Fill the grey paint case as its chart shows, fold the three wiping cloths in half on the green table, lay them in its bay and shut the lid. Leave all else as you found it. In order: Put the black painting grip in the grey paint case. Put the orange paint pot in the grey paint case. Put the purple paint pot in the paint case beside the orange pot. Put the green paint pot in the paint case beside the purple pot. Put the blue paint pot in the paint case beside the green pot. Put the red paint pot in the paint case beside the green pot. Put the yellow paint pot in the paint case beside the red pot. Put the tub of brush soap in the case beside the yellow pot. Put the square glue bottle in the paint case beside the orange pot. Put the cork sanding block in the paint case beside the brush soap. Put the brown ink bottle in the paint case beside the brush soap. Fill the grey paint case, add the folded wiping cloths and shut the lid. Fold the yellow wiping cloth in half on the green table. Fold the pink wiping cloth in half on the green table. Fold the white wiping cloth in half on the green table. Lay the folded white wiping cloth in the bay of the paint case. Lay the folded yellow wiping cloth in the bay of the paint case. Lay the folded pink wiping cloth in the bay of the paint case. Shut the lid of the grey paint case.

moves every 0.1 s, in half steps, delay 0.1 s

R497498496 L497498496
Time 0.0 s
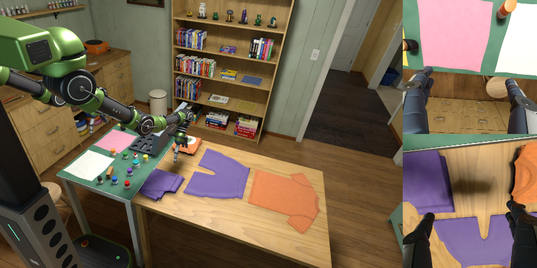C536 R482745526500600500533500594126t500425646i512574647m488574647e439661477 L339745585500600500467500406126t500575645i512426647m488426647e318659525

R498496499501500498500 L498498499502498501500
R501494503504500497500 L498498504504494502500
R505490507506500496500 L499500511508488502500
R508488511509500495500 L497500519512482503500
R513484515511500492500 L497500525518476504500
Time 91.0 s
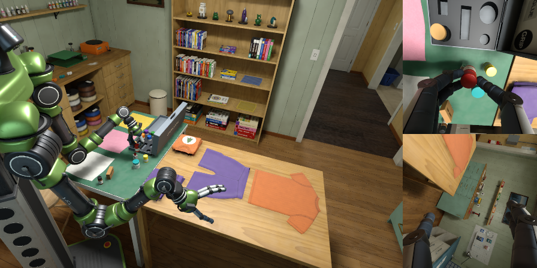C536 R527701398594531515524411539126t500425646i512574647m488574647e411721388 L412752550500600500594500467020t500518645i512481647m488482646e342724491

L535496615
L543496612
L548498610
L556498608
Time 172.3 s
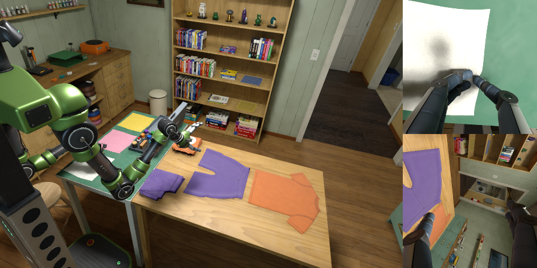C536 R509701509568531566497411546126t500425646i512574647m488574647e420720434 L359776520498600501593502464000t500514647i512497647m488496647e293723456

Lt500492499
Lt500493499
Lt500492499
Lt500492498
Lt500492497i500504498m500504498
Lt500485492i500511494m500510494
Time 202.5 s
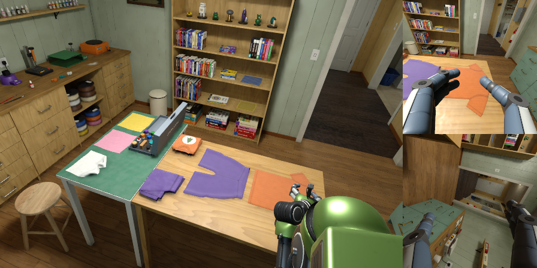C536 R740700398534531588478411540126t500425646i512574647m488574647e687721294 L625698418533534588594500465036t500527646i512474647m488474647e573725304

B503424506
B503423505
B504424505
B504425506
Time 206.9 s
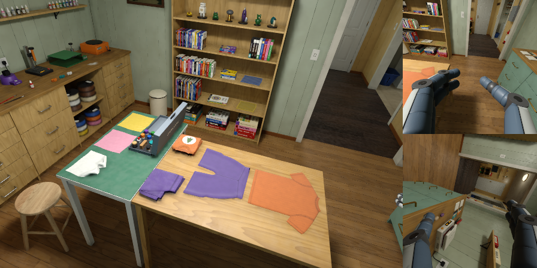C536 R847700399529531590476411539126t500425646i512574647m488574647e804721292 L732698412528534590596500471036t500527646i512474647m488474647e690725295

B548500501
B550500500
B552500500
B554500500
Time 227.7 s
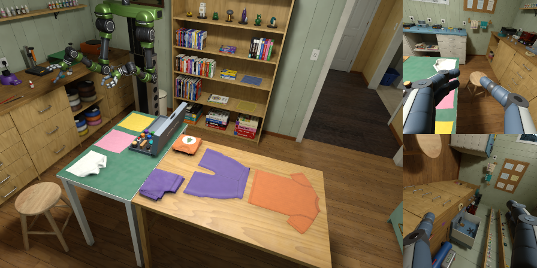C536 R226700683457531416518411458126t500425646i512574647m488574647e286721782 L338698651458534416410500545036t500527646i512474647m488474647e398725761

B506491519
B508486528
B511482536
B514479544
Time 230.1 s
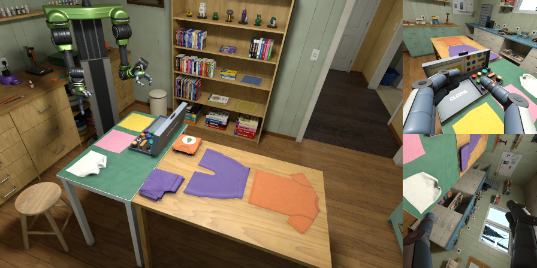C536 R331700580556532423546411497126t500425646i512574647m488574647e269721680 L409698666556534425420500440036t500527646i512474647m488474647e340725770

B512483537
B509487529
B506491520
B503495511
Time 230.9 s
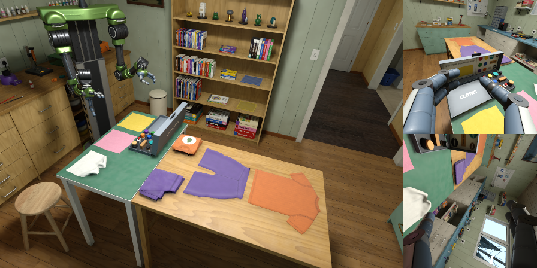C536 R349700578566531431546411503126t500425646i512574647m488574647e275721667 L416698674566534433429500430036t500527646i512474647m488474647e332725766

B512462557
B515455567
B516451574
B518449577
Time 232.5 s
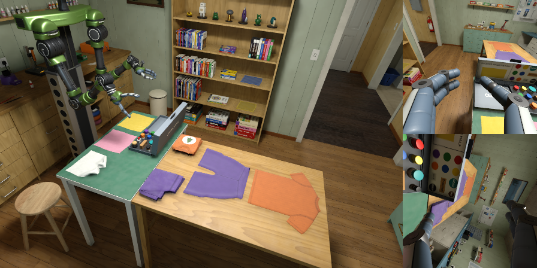C536 R402700582590531471539411525126t500425646i512574647m488574647e295721625 L415698698590534472471500404036t500527646i512474647m488474647e297725739

R499500497504502497500t500503500i500497500m500497500 L500504496499500502500
R502502501506506496500t500512500i500489500m500489500 L502510496500500504500
R507504504510510494500i500489500m500489500 L504518495498498508500
R512506503515514492500t500511499i500490499m500490499 L507526495498498513500
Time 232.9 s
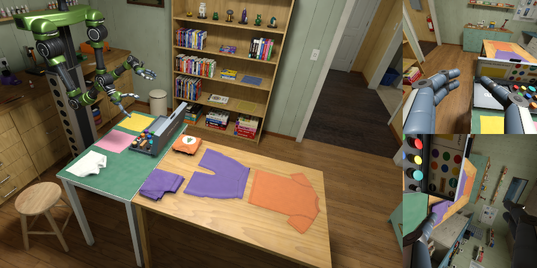C536 R403700582590531470538410522116t500433646i512566647m488566647e295721624 L416699697589535472471500404036t500527646i512474647m488474647e298725739

R514508503520518487500t500511499i500490499m500490499 L509534491497496519500
R515512501525522485500t500511500i500489500m500489500 L511540487498496521500
R515514501528524483500t500512500i500488500m500488500 L511544486498496523500
R514518503530526484500t500513500i500487500m500487500 L511546486498496523500
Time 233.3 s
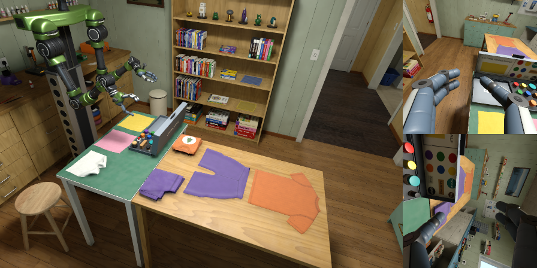C536 R405702582589529465534406509089t500447645i512553647m488553647e296721625 L417704695586543474473496404036t500527646i512474647m488474647e300725739

R514518503530526484500t500512500i500488500m500488500 L511548486498496523500
R513520504531526486500t500512500i500488500m500488500 L510548485498496523500
R513522506531526486500t500512500i500488500m500488500 L508546484498496523500
R511524505531528486500t500512500i500488500m500488500 L508546484497494525500
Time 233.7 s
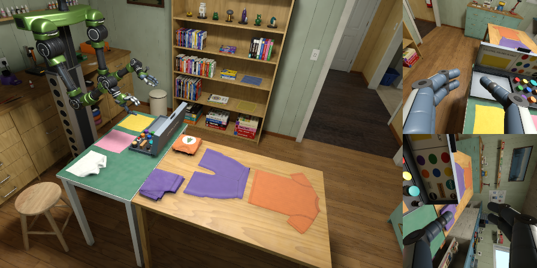C536 R407705582586528457526404490059t500462646i512538647m488538647e296721625 L419712693581553475476491403036t500527646i512474647m488474647e303725738

R510526507533528487500t500502500i500498500m500498500 L505544485498494526500
R508530506532528489500t500511497i500491498m500491498 L505544485499494524500
R507530508534528490500t500502500i500498500m500498500 L503544484499494524500
R505532509534528490500t500510498i500492499m500492499 L503544484499494524500
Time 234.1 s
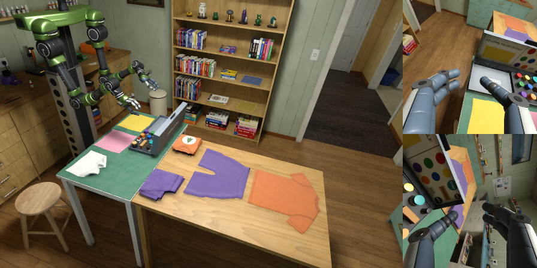C536 R409709583581530449517406470039t500473644i512528646m488528646e296720626 L420720690574563477480488403036t500527646i512474647m488474647e307725738

R504534511533528492500t500499501i500499501m500499501 L503542484499494524500
R503534512533528492500t500505499i500495499m500495499 L502540483499494524500
R503536512535528493500t500497502i500501501m500501501 L502540483500492522500
R500538513535530493500t500497501 L500538482500492522500
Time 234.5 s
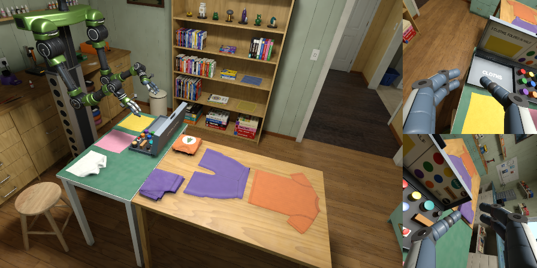C536 R410715584574536443507412452031t500476644i512524646m488524646e297720626 L421727688566572479485485402036t500527646i512474647m488474647e310725737

R499540515536530495500 L500538482500492522500
R497542519536530495500 L497538483500492522500
R497542521535530497500 L497538483500492522500
R496542522535530497500 L497536483500492522500
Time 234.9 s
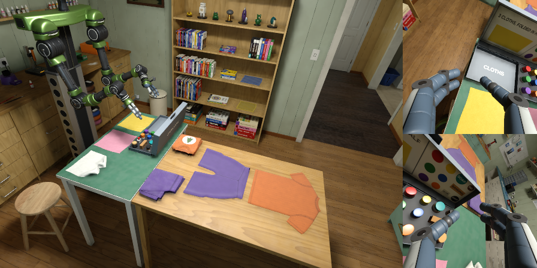C536 R410721586566545440495423437036t500473646i512526647m488526647e297720627 L421733685558579482491484402036t500527646i512474647m488474647e313725736

R495542524537530498500 L497534483500492522500
R494544526536530500500 L495534482500492522500
R492546530536530500500 L494534481501492521500
R491546531536530500500 L493534483501492521500
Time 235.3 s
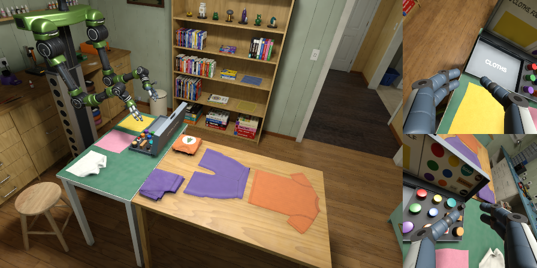C536 R410727589558555439485434426036t500473646i512526647m488526647e297720627 L420738683550585484497483401036t500527646i512474647m488474647e316724734

R489546532537530502500 L493532483501492521500
R488546534537530502500 L491532482501490521500
R489544537536532504500 L491530482503490521500
R488544539538532505500 L491530482503490521500
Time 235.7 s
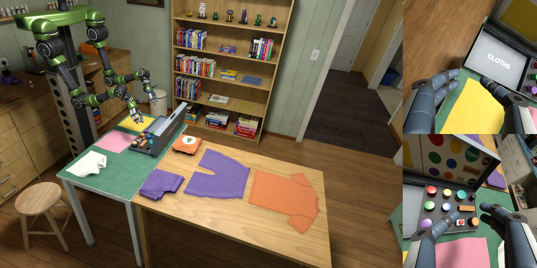C536 R408736595546568443471451418036t500473646i512526647m488526647e298720628 L419744680540591487504484401036t500527646i512474647m488474647e319724733

R486544542538532505500 L491528482503490521500
R487544545538532505500 L491528482504490520500
R486544547537532507500 L491526482504490520500
R485542548539532508500 L489524481504490520500
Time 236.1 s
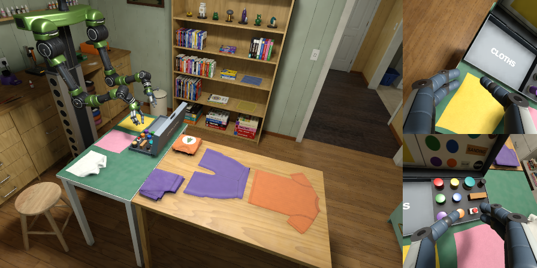C536 R406743601535579450457466416036t500473646i512526647m488526647e298720628 L418749677530595491511487401036t500527646i512474647m488474647e322723731

R484540550538532509500 L487524480504490520500
R483538552538532509500 L487524480502488519500
R484538555537532511500 L487524480502488519500
R483536558537532511500 L486524482505488518500
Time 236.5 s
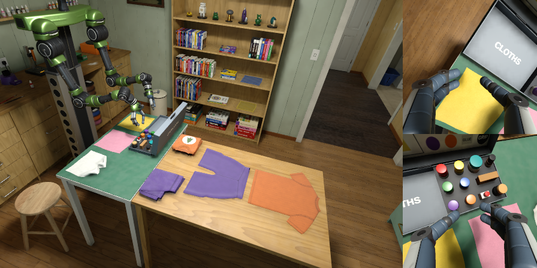C536 R404750609523590462444480419036t500473646i512526647m488526647e299720629 L416753674520598494517490402036t500527646i512474647m488474647e325722729

R483534558537532511500 L486522482505488518500
R484532561537532511500 L486520482505488518500
R483530563538532514500 L486520482505488518500
R483528563538532514500 L485520481505488518500
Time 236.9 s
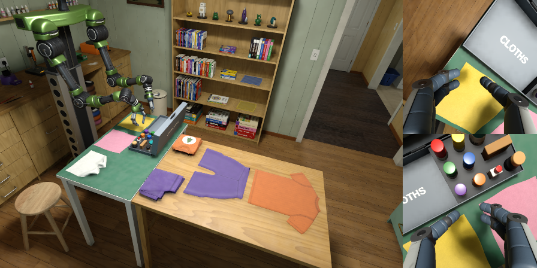C536 R401755617514596475434490426036t500473646i512526647m488526647e299720629 L415756672512599497524494403036t500527646i512474647m488474647e327722727

R484524557533528514500 L486516482504490515500
R486520551530524512500 L488514483505492513500
R489514541523520511500 L490510488504494511500
R491508531518516509500 L491508491503494508500
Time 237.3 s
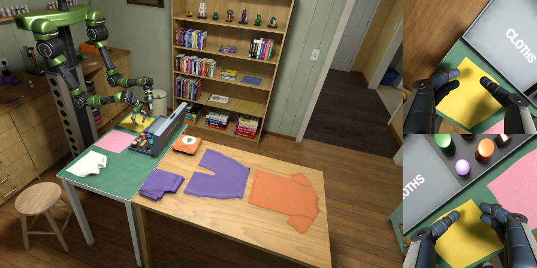C536 R399759626504600492423498436036t500473646i512526647m488526647e299720630 L413759669504600499529498404036t500527646i512474647m488474647e330721725

R494504522
hold
hold
hold
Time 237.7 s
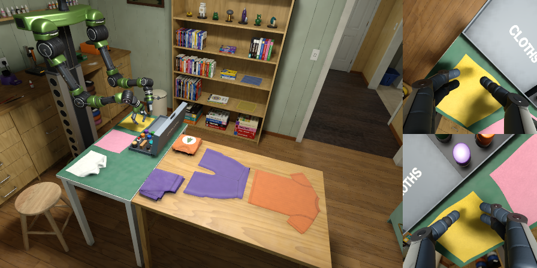C536 R398760631500600500419499442036t500473646i512526647m488526647e299720630 L412760668500600501532501405036t500527646i512474647m488474647e331720724

hold
R498508499 L500508500
R497520501 L499518502
R497534501 L499534502
R497544501 L497544501
R497548501 L497550501
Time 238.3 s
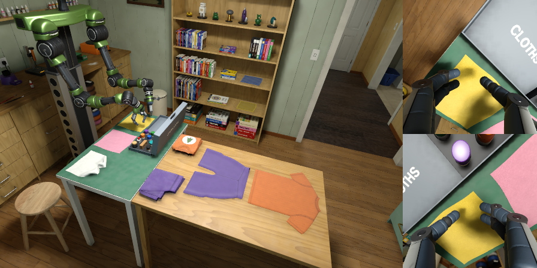C536 R398763631499600500419499442036t500473646i512526647m488526647e299720630 L412763668500600501532501405036t500527646i512474647m488474647e331720724

R499550502 L497550501
R497546501 L497546501
R499542502 L497540501
R497534501 L498534499
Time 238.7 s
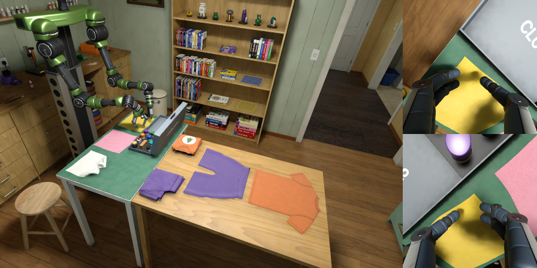C536 R398770631499600500419499442036t500473646i512526647m488526647e298720630 L412770668500600501532501405036t500527646i512474647m488474647e330721725

R497528501 L497528501
R497520501 L498520499
R498514499 L497516501
R500510500 L497510501
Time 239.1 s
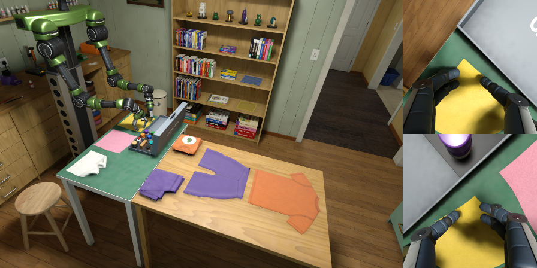C536 R398775631499600500419499442036t500473646i512526647m488526647e298720630 L412775668500600501532501405036t500527646i512474647m488474647e329721725

R500508500 L499508502
R500506500 L499506502
R497506501 L499506502
hold
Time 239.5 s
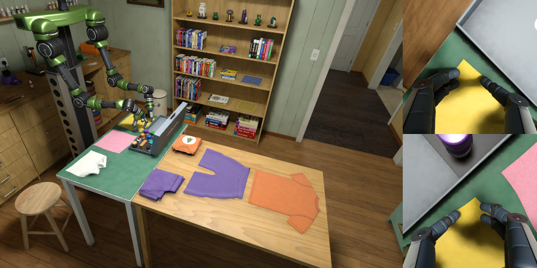C536 R398777631500600500419499442036t500473645i512526647m488526647e298720630 L412777668500600501532501405036t500527645i512474647m488474647e329721725

hold
hold
R499504502t500505500i500495500m500495500 L498504499t500495500i500505500m500505500
R500504504 L497504496
Rt500505500m500494500
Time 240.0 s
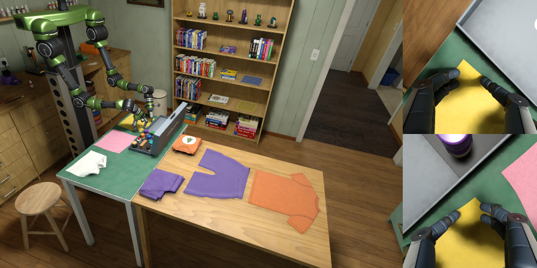C536 R398777631500600499419499442035t500474645i512526647m488526647e298720630 L412777668500600500532500405036t500527645i512474647m488474647e330721725

R501504507t500505500i500494500m500494500 L496504494t500495500i500505500m500501500
R501504507t500505500m500494500 L496504494t500495500i500505500
R500504509t500506499i500493499m500493499 L495504493t500494500i500505500
R500504509t500506499i500493499m500496499 L494504495t500494500i500505500
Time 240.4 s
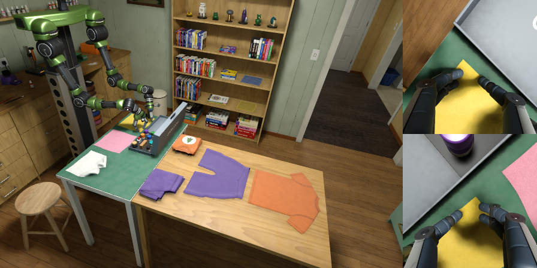C536 R398776631499600499419499441028t500478646i512524647m488524648e298720631 L412776667500600501532501405029t500522646i512481647m488472647e330721725

R500504509t500506500i500494500m500498499 L494504495t500494499i500505500m500502499
R500502509i500495500 L494504495t500494499i500505500
R500502509t500505500i500495500 Lt500494500i500505500
Rt500506500i500494500 L493502496i500505500
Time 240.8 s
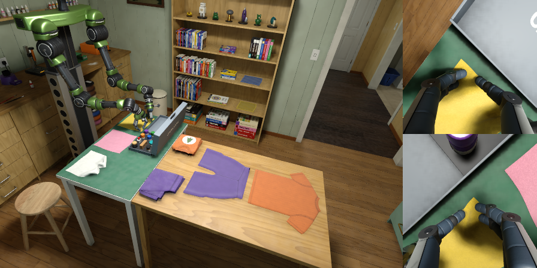C536 R399776632499600499419499441020t500484646i512518647m488523647e299720631 L411777666500600501532500405020t500517646i512487647m488473647e330721724

R498504508t500506500i500494500 L493502496t500495500i500506500
Rt500506499i500498499 Lt500500499i500505500
Rt500507499 Li500506500
Rt500507499 Li500506500
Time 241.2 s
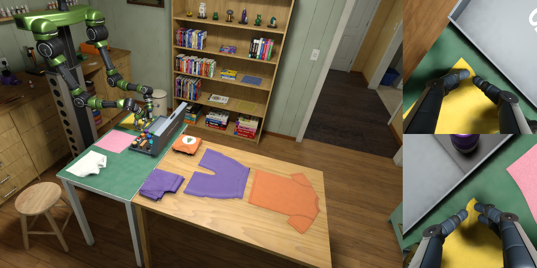C536 R399776633500600499419499442014t500488646i512516648m488522647e299720631 L411776665500600500532500405014t500514646i512491647m488474646e330721724

Li500503499
Rt500506500 Lt500491496i500507496m500507498
R496502500t500506500 Lt500481491i500514492m500515496
Rt500509495i500493498m500492498 L499502497t500476487i500518490m500519494
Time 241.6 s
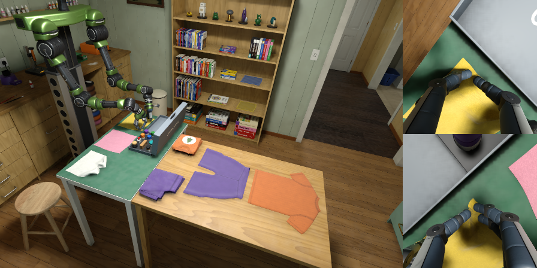C536 R399776634500600500419500442007t500494646i512515647m488522647e299720631 L411777666500600501532501405010t500513644i512496646m488475646e329721724

Rt500518489i500484494m500484495 Lt500483490
Rt500523484i500479491m500479492 Lt500487493i500515492m500509497
Rt500517488 Lt500508507i500499503m500495505
Rt500514491m500488495
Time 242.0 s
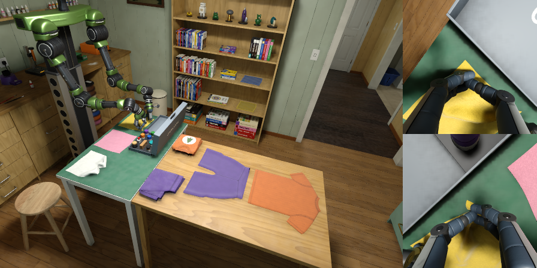C536 R399777633500600500419499442000t500506640i512508645m488511644e298720631 L411777665500600501532501405000t500500638i512500644m488491641e330721724

Lt500505505m500497504
Lt500501503i500500501m500502502
L499500502t500499502m500503501
Lt500498501m500505500
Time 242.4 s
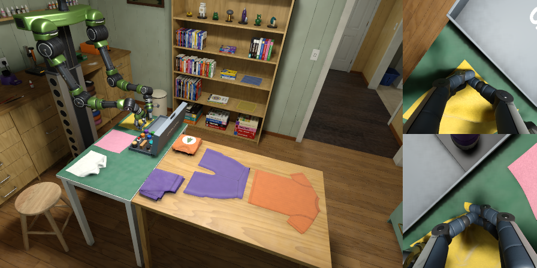C536 R399777634500600500419499442000t500507640i512507644m488510643e299720631 L411777665500600501532500405000t500504644i512500646m488487646e330721724

Lt500498501m500506500
Lm500506500
L497502501m500506500
Lm500507499
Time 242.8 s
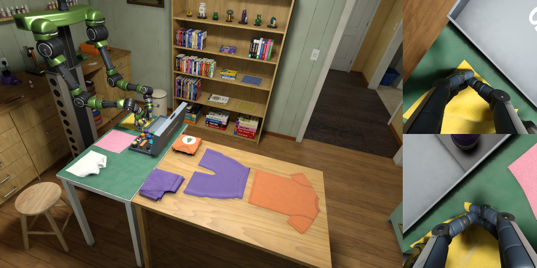C536 R399777634500600500419499442000t500507640i512507644m488510643e299720631 L411776665500600501532501405000t500501645i512498647m488491648e330721724

Lt500497499i500505498m500506498
Lt500487493i500513494m500513494
Lt500479487i500520489m500520490
Lt500477484i500522487m500521488
L498502499t500479485
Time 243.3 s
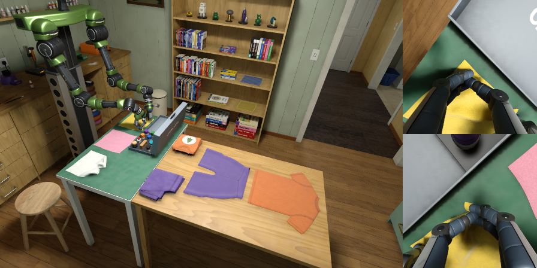C536 R399777634500600500419499442000t500507640i512507644m488510643e299720631 L411776665500600501532501405000t500498644i512498647m488494647e330721724

Lm500518490
Lt500481487
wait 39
R497496501 L498498499t500482488i500519489m500516491
R497494501 L496496498t500497496i500505495m500504496
R497492501 L496494498t500519502i500486500m500486501
R497492501 L494492499t500530503i500479500m500482501
